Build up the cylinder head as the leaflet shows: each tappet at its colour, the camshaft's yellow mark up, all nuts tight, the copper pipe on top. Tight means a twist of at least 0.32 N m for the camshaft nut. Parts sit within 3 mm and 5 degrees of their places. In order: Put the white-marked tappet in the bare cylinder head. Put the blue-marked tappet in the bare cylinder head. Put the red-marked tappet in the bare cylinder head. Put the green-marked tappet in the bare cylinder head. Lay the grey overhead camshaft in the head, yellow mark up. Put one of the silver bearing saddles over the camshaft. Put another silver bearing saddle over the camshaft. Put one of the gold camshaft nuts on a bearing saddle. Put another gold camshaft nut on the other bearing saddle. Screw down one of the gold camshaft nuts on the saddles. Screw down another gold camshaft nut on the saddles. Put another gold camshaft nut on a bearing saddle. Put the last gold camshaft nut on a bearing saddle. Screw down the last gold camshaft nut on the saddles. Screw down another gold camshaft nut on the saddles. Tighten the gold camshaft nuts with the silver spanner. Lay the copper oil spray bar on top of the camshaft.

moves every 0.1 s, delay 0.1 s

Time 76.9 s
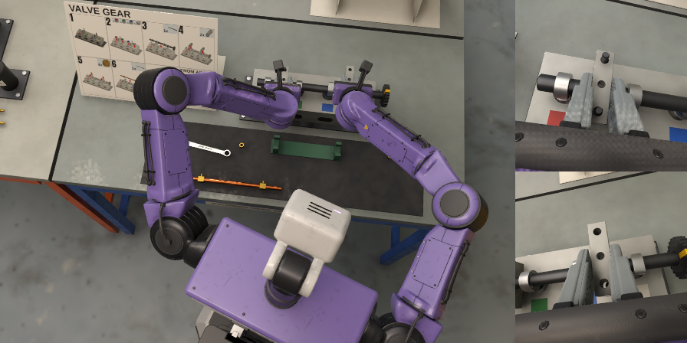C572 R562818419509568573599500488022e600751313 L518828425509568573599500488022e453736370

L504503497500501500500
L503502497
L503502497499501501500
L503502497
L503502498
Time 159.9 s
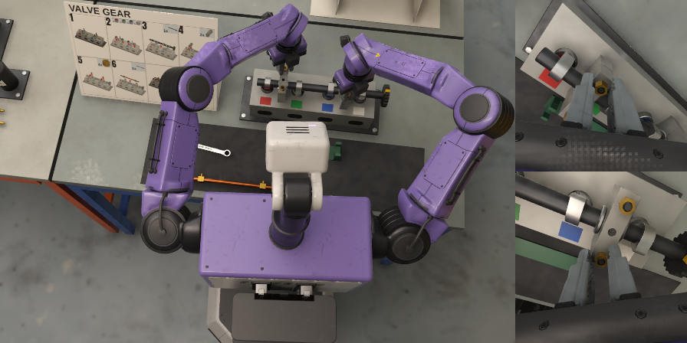C572 R562827412500600500571500571020e610732355 L519827432500600500573500568020e463745376

R499499500500426500500 L500499500500427500500
R500500500500426500500 L499500500500427500500
R500500500500426500500 L500499500500427500500e508493496
R500500499500427500500 L500500499500428500500
R500500500500429500500e501502501 L500500500500430500500
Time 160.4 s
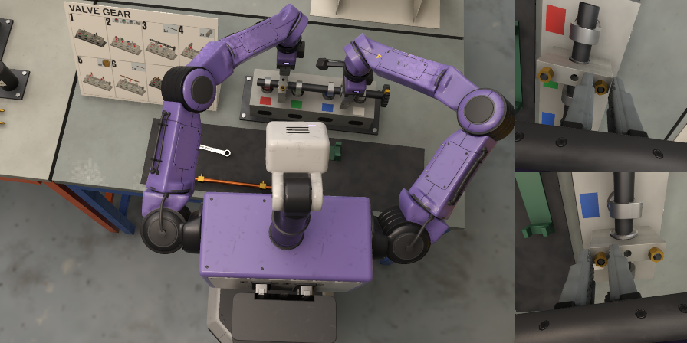C572 R562826412500600500469500595020e612735356 L519827432500600500474500597020e466743374

R500500499500434500500 L500500500500434500500
R500500500500447500500 L500500500499448500500
R499500500500463500486 L500500500500464500486
R500500500500480500500 L499500500500481500500
hold
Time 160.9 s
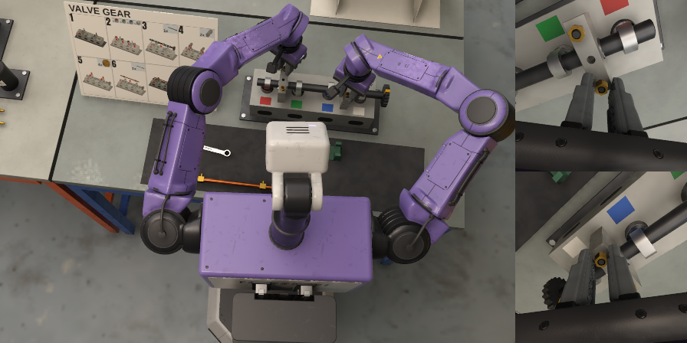C572 R562827412500600500414500552013e613736356 L519827432500600500418500557013e468741373

hold
hold
hold
R500500500500525500500 L500500499500524500500
R500500500500549500500 L500500499500548500500
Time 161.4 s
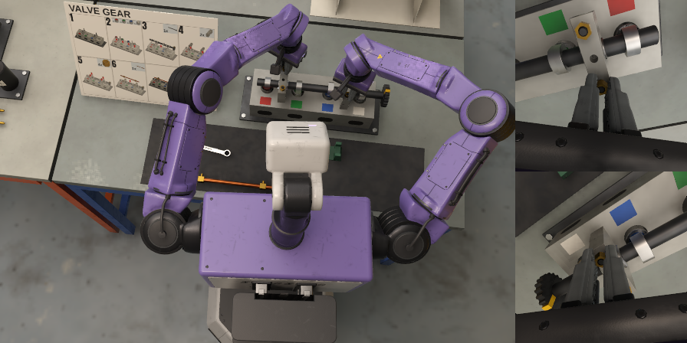C572 R562827412500600500420500559012e613736356 L519827432500600500423499564012e468742373

R500500500500569500500 L500500499500568500500
R500500500500573500500e494494500 L500500499500572500500
R500500500500574500500 L500500499500573500500
R500500500500574500500 L500500500500573500500e496504502
R500500500500574500500 L500500500500573500500
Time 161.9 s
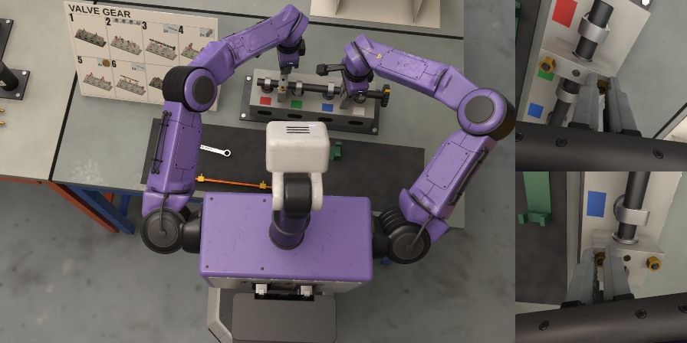C572 R562827412500600500504500600012e612734356 L519827432500600500509500600012e464744375

R500500500500574500500 L500500500500573500500
R500500500500574500500 L500500500500573500500
R500500500499574500500e493493500 L499500500500573500500
R500500500500574500500 L500500500500573500500
R500500499500574500500 L500500500500573500500
